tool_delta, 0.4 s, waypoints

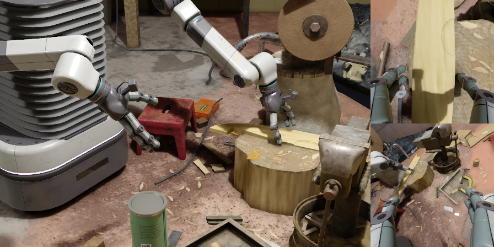R -96 563 1081, 71 65 26, 1 36 -93, 126, tips 0 -75 146, 12 74 147, -12 74 147. L 309 783 1420, 36 93 -12, -46 6 -89, 102, tips 0 60 146, 12 -59 147, -12 -59 147. Camera 975, -1 47 88, 100 2 0

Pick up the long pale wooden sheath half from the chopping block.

R500500500500500500500 L495476506493500497501t500500500i500500500m500500500
